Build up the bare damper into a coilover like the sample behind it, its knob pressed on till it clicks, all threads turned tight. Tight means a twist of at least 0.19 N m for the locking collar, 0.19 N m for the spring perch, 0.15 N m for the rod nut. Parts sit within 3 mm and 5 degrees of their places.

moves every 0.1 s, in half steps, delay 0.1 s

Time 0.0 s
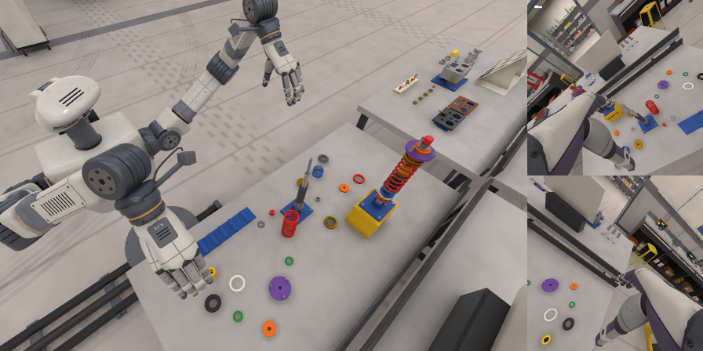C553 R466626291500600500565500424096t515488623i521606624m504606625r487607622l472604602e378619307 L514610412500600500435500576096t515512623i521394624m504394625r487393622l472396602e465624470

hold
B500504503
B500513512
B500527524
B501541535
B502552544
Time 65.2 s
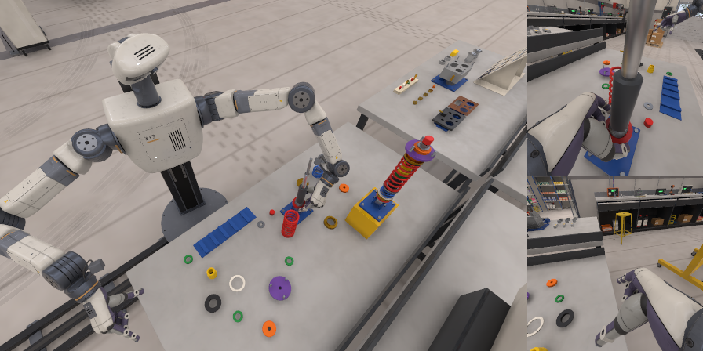C553 R416700275559580511519500402072t515488623i515606624m506543574r490540566l479539560e307671329 L545728384436577505508500600038t515491624i515420625m506455563r490457556l478458550e539635443

L497498514498404500500t500502500m500502507l501502506e485472642
L494500511500428500500i500499500m500501507r500501506l500501504e485488603
L495502505502454500500m500500505r500500504l500500502
L500504502502468500500t500499500m500499504r500500503l500500502
L500502502500470500500r500500502
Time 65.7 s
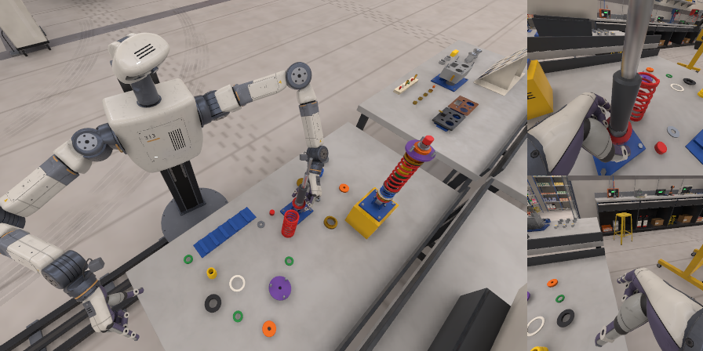C553 R416700276559580511519500402072t515488623i515606624m506543574r490540566l479539560e307671329 L545728385445576467449500586045t515495624i515413625m506457572r490459563l478460556e536630468

L499498504500470498500r500500502
L499498506500468498500l501500502
L501500504500470500500r500501501
L499502504500472500500r500501501
L499500506500478500500l500501501
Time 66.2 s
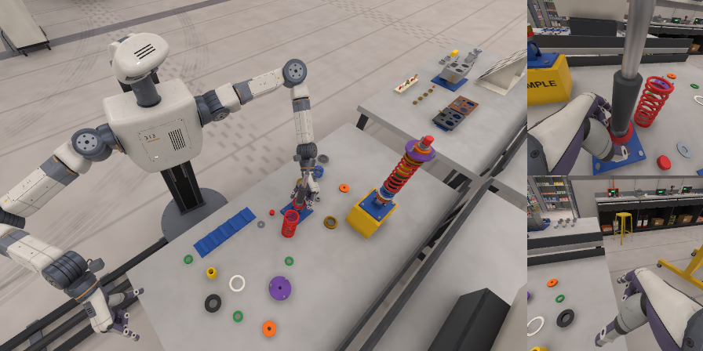C553 R416700276559580511519500402072t515488623i515606624m506543574r490540566l479539560e307671329 L545728386455577454429500570045t515494624i515413625m506456574r490459565l479460559e533638484

L496500501500484500500
L497498497500486500500
L497500497500486500500
L498498498500486500500
L500500500500486500500
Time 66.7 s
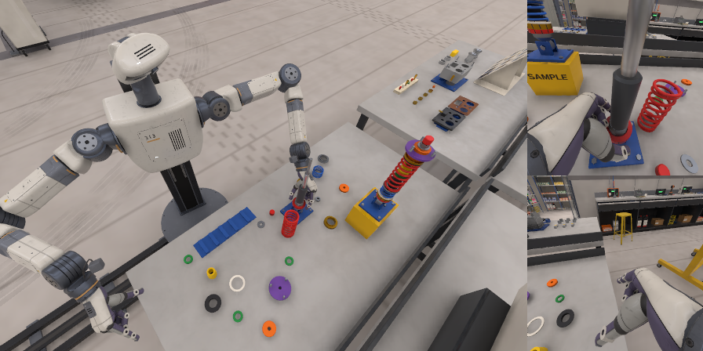C553 R416700276559580511519500402072t515488623i515606624m506543574r490540566l479539560e307671329 L545728386462577448419500559045t515494624i515413625m506456574r490460566l478461560e530649494

L500500502500486500500
L498500502500486500500
L498500500500486500500
L498500500500486500500
L498500500500486500500
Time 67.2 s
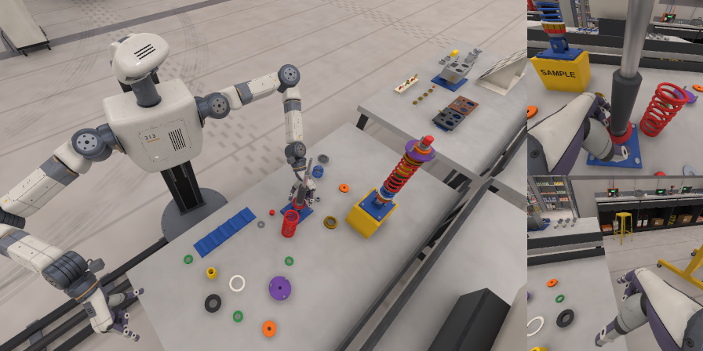C553 R416700276559580511519500402072t515488623i515606624m506543574r490540566l479539560e307671329 L545728386469577444412500548045t515494624i515413625m506456574r490460566l478461560e529651495

L500500502500486500500
L498500502500486500500
L498500502500486500500
L498498500500486500500
L500500500500486500500
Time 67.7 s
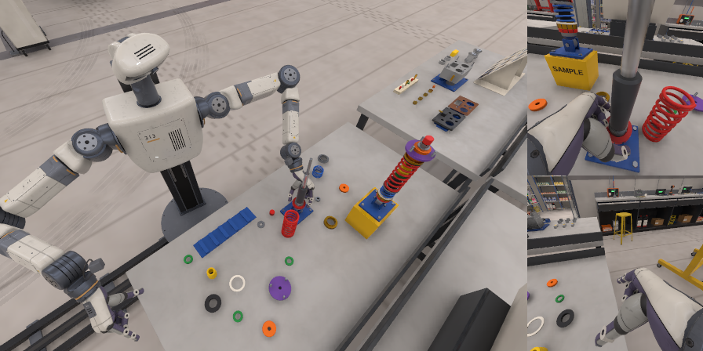C553 R416700276559580511519500402072t515488623i515606624m506543574r490540566l479539560e307671329 L545728386476577441407500538045t515494624i515413625m506456574r490460566l478461560e529651495

L498500500500470500500
L494502501500442500500
L488500499500418500500t500496500i500506500
L488500499500408500500
L488500497500406500500t500496500i500506500e530602402
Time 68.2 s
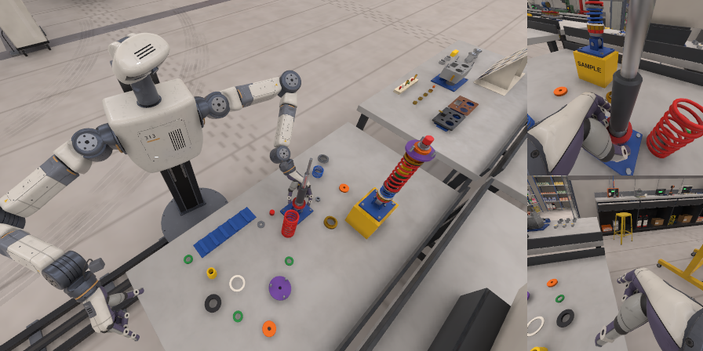C553 R416700276559580511519500402072t515488623i515606624m506543574r490540566l479539560e307671329 L544728386503576436400500495041t515492624i515416625m506456574r490460566l478461560e533662488

L489502495500410498500t500496500i500506500
L489500495502422498500t500496500
L493502496502440500500t500496500i500500501
L494502499502468500500t500499500i500503500
L498502500500496500500t501494500i501509499m500500498r500500499l501500499
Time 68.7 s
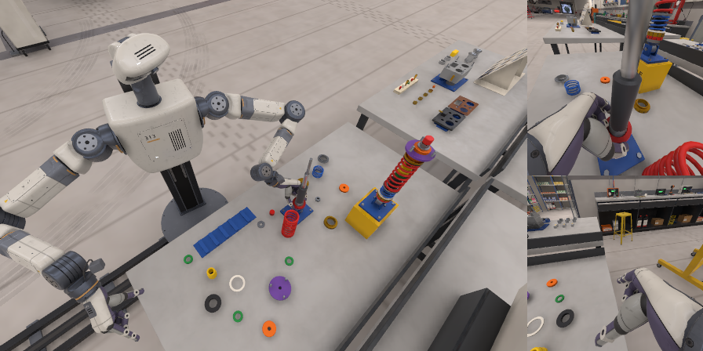C553 R416700275559580511519500402072t515488623i515606624m506543574r490540566l479539560e307671329 L544728386539576449421500439035t515488624i515419626m506456574r490460566l478461560e536679468

L503500503500526500500t501489499i501516498m500500497r500500497l501500497
L507500504500554500500t501487499i501517498m500500497
L509500504500576500500t501486499i502517498m500500497r500500497l501500497
L510500502500588500500t501485498i502516498m500500497r500500497l501499497
L510500500500592500500t500485498m500500497
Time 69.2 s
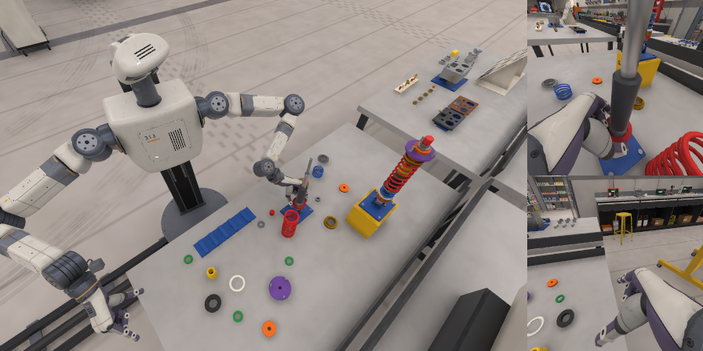C553 R416700276559580511519500402072t515488623i515606624m506543574r490540566l479539560e307671329 L544728386525577441408500461034t515488625i515422625m506456571r490460563l479461557e535671478

L511500498500594500500m500500497r500500497l500500498
L509500498500588500500m500500497l500500498
L506500499500562502500m500500497r500499497l500500498
L502500498500534502500
L500500498500516502500m500499497l500499499
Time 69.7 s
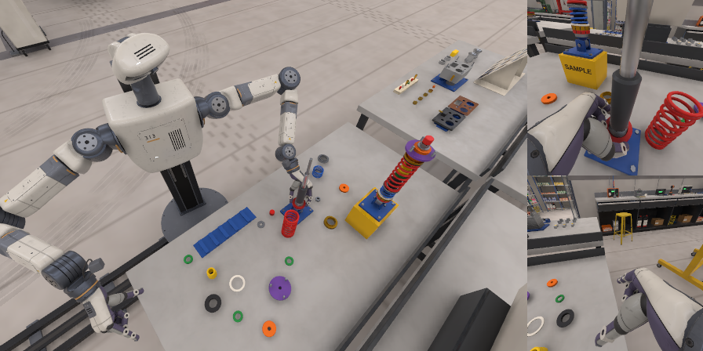C553 R416700276559580511519500402072t515488623i515606624m506543574r490540566l479539560e307671329 L545728386480577439405500532034t515488624i515422625m506456565r490460558l479460553e530651495

L500500500500512500500
L500500500500512500500r499499499l500499499
L500500498500512500500
L500500498500512500500
L500500500500512500500r500499499l500499499
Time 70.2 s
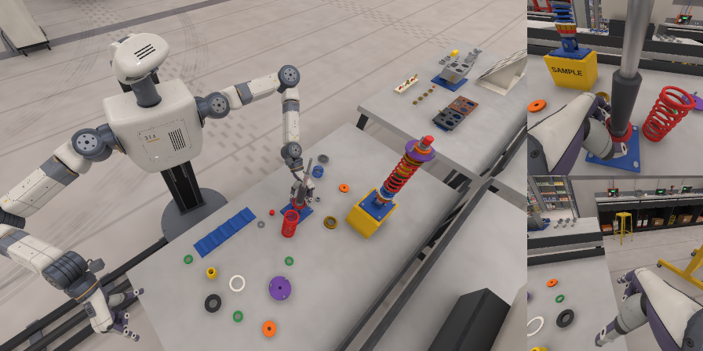C553 R416700276559580511519500402072t515488623i515606624m506543574r490540566l479539560e307671329 L545728386474577442409500541034t515488624i515421625m506455563r490459557l478459551e529651495

L500500500500512500500
L500500500500512500500
L500500500500512500500
L500502500500512500500
L500500500500512502500
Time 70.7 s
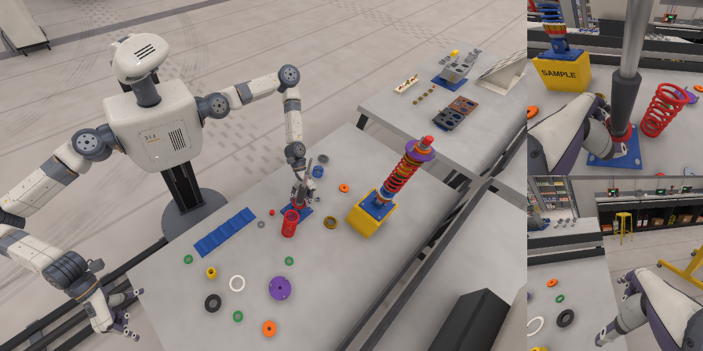C553 R416700276559580511519500402072t515488623i515606624m506543574r490540566l479539560e307671329 L545728386468577445414500551034t515487624i515421626m506455563r490458556l478458551e529650495

L500502500500512502500
L500502500500512500500
L500500500500512500500
L502500502500512500500
L505500507500512500500
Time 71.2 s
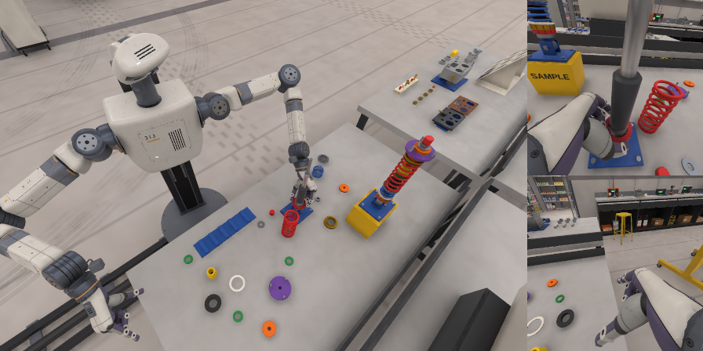C553 R416700276559580511519500402072t515488623i515606624m506543574r490540566l479539560e307671329 L545728386462577448419500559034t515487624i515421626m506455563r490458556l478458551e530649494

L505500507502510500500
L502500500500512500500
L504498499500516498500e517438442
L505498497500522498500
L501500494500526500500
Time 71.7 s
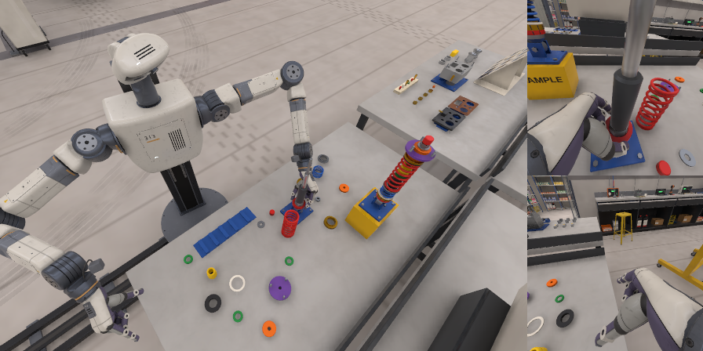C553 R416700276559580511519500402072t515488623i515606624m506543574r490540566l479539560e307671329 L545728386457577452425500566034t516487624i516421626m506455563r490458556l478458551e532641487

L501500494500528500500e513448421
L501500496500528502500e510468437
L503500497500528500500e507480448
L501500496500530500500e508490455
L501500496500528500500
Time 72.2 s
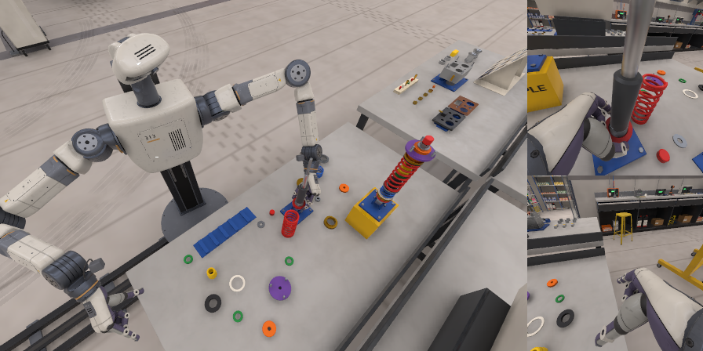C553 R416700276559580511519500402072t515488623i515606624m506543574r490540566l479539560e307671329 L545728385448577462442500581034t515488624i515422626m506455563r490458556l478458551e536630470

L503500497500534500500e509506459
L504500493500562500500
L503500488500592500500t499489499i501511498r500499500
L501502488502594500500t499496500i500504500r500499500
L500500490502574500500t500501500i500499500r500501500
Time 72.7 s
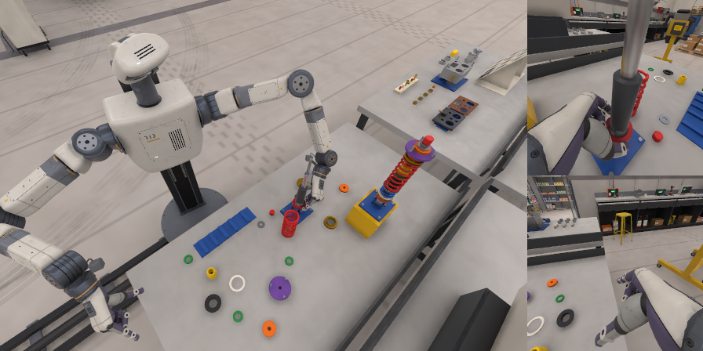C553 R416700276559580511519500402072t515488623i515606624m506543574r490540566l479539560e307671329 L545728385437577488482501598034t515488624i515422625m506455563r490458556l478458551e538631452

L499500496500542500500t500503500i500496500r500501500
Lt499504500i500495500
Lt499507500i500492500m500501505r500501504l500502503
Lt500503500i500494500m500502507l500501503
Lm500502508r500501507l501502506
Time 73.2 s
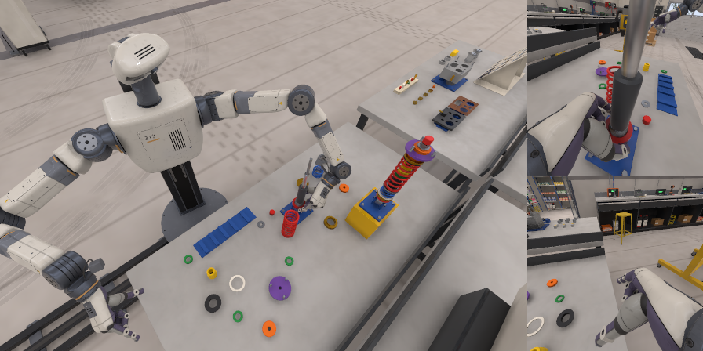C553 R416700276559580511519500402072t515488623i515606624m506543574r490540566l479539560e307671329 L545728385437577511517500599043t515493625i515416626m506456564r490458557l478459551e539636439

L500500500500488500500t500499500m500500506l501501503
L501500504500466500500m500499504r500500504
L502498509500436500500r500500502l500500502
L501498515498408500500r500500502
L497498514498406500500m500500501
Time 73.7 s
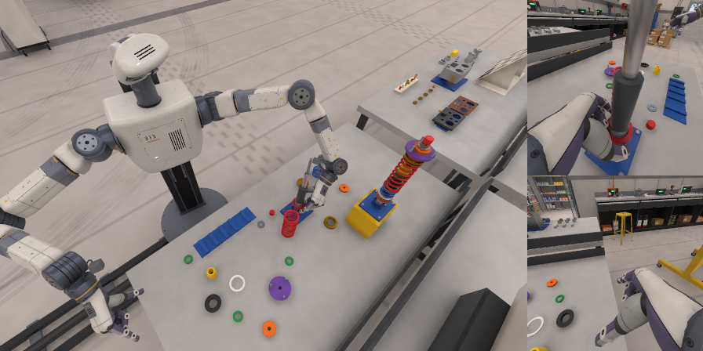C553 R416700275559580511519500402072t515488623i515606624m506543574r490540566l479539560e307671329 L545728385436577498496500600045t515494624i515412625m506456573r490459564l479461556e539633447

L494500509500432500500r500500501l500500502e487496604
L497502503502456500500e490504563
L500502502502468500500
L499502504500470500500
L499500506500470498500
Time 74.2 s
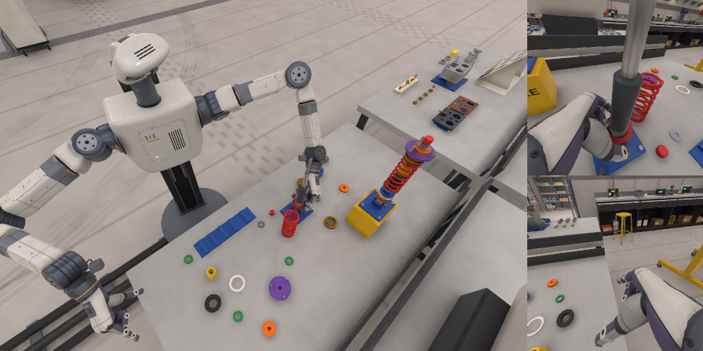C553 R416700275559580511519500402072t515488623i515606624m506543574r490540566l479539560e307671329 L545728385446577464444500583045t515494624i515412625m506456574r490460566l478461559e536631471

L499500506500470498500
L499500504500468500500
L499500504500472500500
L499500504500478500500
L498498500500484500500
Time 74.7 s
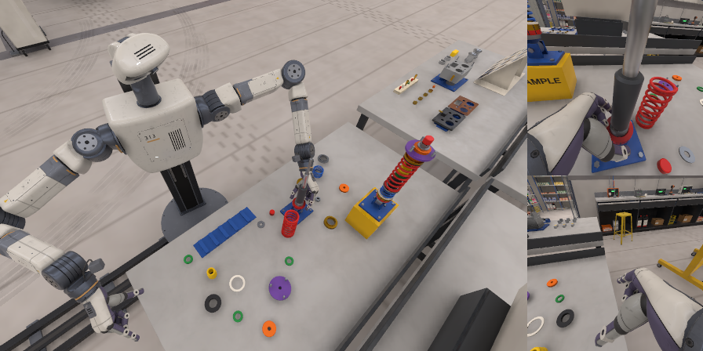C553 R416700276559580511519500402072t515488623i515606624m506543574r490540566l479539560e307671329 L545728386458577451424500565045t515494624i515412625m506456574r490460566l478461559e531644490

L497500497500486500500
L497500497500488500500
L498498500500486500500
L498498500500486500500
L498500500500486500500
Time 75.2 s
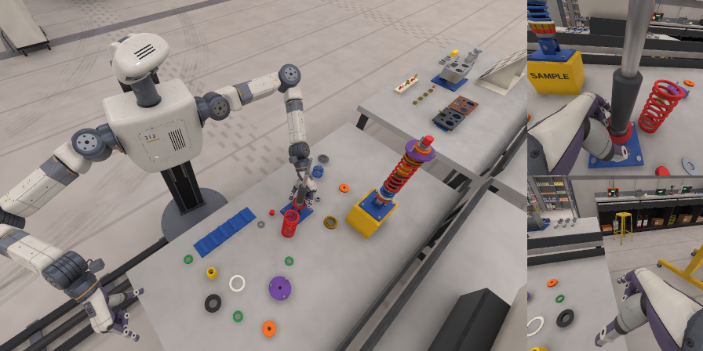C553 R416700276559580511519500402072t515488623i515606624m506543574r490540566l479539560e307671329 L545728386464577447417499555045t515494624i515412625m506456574r490460566l478461559e530650495

L500500500500486500500
L500500502500486500500
L500500502500486500500
L498500502500486500500
L498500500500486500500
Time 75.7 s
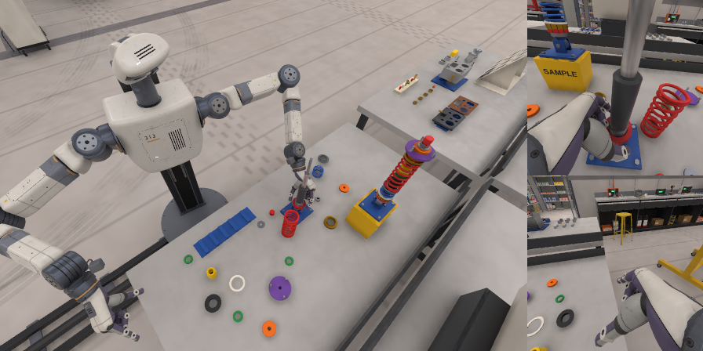C553 R416700276559580511519500402072t515488623i515606624m506543574r490540566l479539560e307671329 L545728386470577443411500546045t515494624i515412625m506456574r490460566l478461559e529650495

L498500500500486500500
L498500500500486500500
L498500502500484500500
L498500500500484498500
L496500501500464500500
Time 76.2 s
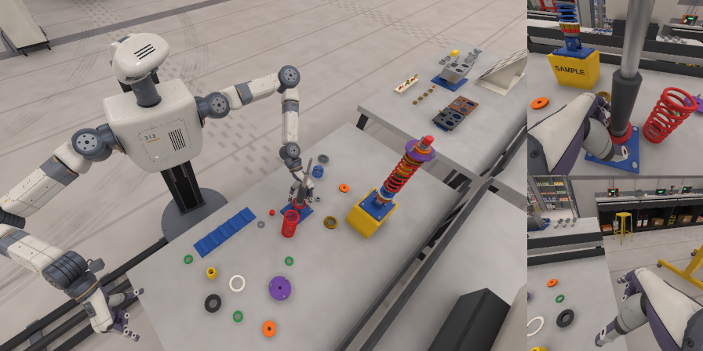C553 R416700276559580511519500402072t515488623i515606624m506543574r490540566l479539560e307671329 L545728386477577440406500535045t515494624i515412625m506456574r490460566l478461559e530651495

L494500501500436500500
L490500500500416500500t500496500i500505500
L488500497500408500500
L488502497500406500500t500496500e529606398
L488502497500412500500t500496500i500505500e521602388
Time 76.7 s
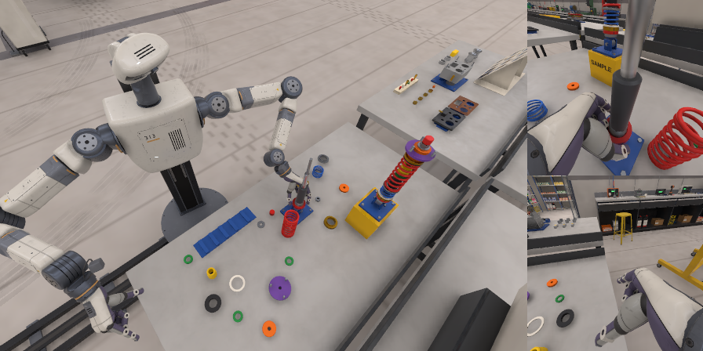C553 R416700276559580511519500402072t515488623i515606624m506543574r490540566l479539560e307671329 L545728386510577436401500484040t515491624i515416625m506456574r490460566l478461559e533663487

L491500496502424498500i500505500e512586390
L493500496502446498500t500497500i500505500
L497502497502472500500t501498500i501503500
L500502500500502500500t501493499i501509499m500500498r500500498l501500499
L503502503500532500500t501488499i501514498m500500497r500500497l501500497
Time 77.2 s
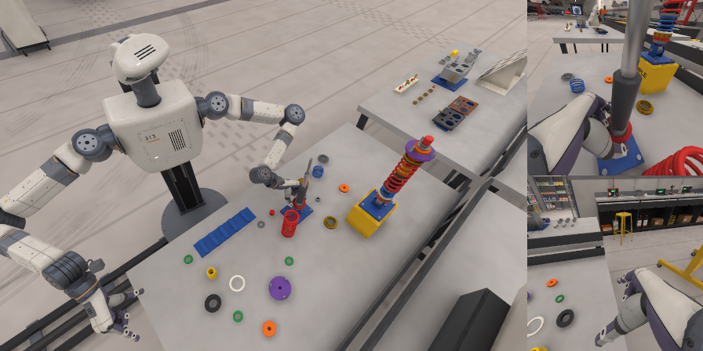C553 R416700275559580511519500402072t515488623i515606624m506543574r490540566l479539560e307671329 L544728386541577451423500436036t515488624i515419626m506456574r490460566l478461559e536680466

L507502504500558500500t501487499i501515498m500500497
L510500502500578500500t500485499i501516498m500500497r500500497l501500497
L510500502500590500500t500485498m500500497r500500497
L510500500500594500500m500500497l500500498
L510502500500594502500m500500497r500500497l500500498
